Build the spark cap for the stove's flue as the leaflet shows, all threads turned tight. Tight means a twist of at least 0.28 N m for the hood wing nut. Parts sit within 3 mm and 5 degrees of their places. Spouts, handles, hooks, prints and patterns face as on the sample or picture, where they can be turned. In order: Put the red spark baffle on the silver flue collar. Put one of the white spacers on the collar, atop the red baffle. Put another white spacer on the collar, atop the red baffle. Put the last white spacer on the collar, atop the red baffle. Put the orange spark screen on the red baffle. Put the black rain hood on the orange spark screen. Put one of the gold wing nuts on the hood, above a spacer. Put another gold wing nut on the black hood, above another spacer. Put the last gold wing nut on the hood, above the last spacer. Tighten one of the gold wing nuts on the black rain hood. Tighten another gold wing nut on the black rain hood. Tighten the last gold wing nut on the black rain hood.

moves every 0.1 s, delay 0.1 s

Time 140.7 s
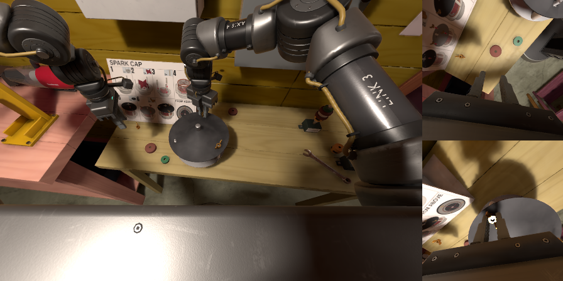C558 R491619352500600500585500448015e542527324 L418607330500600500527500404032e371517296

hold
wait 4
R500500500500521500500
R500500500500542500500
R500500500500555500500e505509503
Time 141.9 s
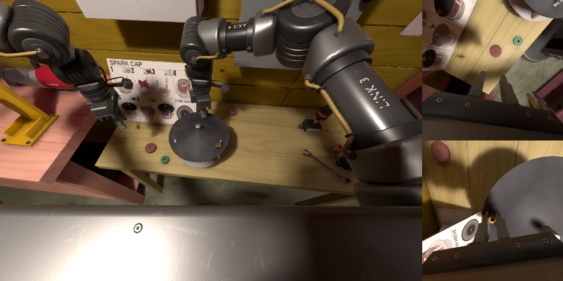C558 R492619352500600500500500400015e544530325 L418607330500600500527500404032e372517296

R500499499500555500500e500500500
R500499499500556500500e500500500
R500499499500556500500e500500500
R500499499500555500500e500500500
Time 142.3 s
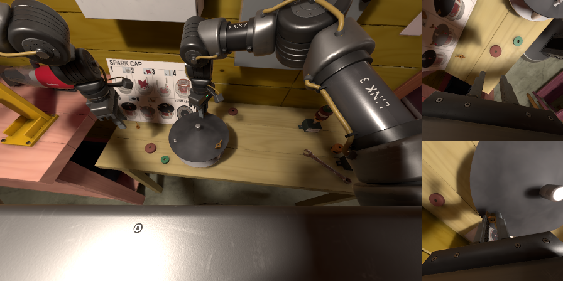C558 R492619352500600500432500427015e544531325 L418607330500600500527500404032e372517296

R500499499500552500518
R500499499500534500500
R500499499500516500500
hold
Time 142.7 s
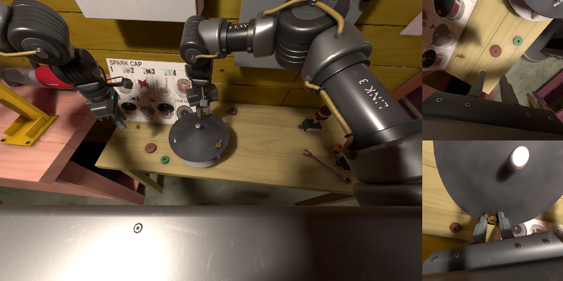C558 R492619352500600500405500468033e544532326 L418607330500600500527500404032e372517296

hold
hold
R500492500 L497502506501493498514
R500481499e500483496 L494504513502484495500
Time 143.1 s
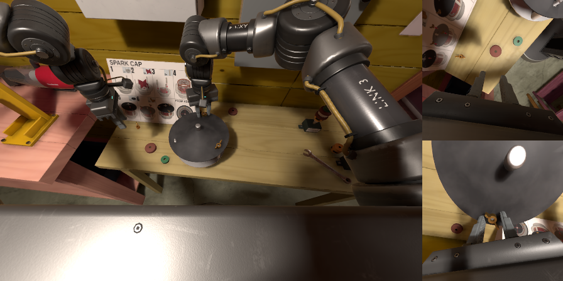C558 R492618352500600500405500469033e544532326 L418607331501600501530500405035e371517296

R501466499500499500500e500468492 L489507523504472492500
R502455498500498500500e501461489 L484509533507461489500
R507448496500495500500e507455486 L479511541511452488500
R514447492500492500500e514453484 L477512546513447488500
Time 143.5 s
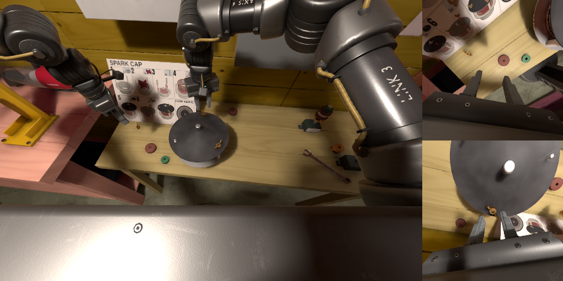C558 R493602352500600500406500466033e546518322 L412611343511599512571500430046e364525292

R524459487500487500500 L477511544514449491500
R532474482500482500500 L479511539514455494500
R542491478500475500500 L483515531512466497500
R549500474499470499500 L488522524509475499500
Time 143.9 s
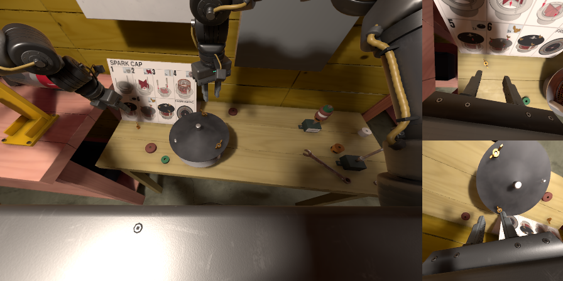C558 R504590345500600501417500444033e559506318 L403616358506594535599500483046e361532290

R555505470499466499500e557489492 L491538516506482500500
R557506468499465500500e558490489 L494552510505487500500e506526514
R559507466500464500500e560492486 L496558506503492500500
R558507466500465500500e558496484 L498554503502496500500
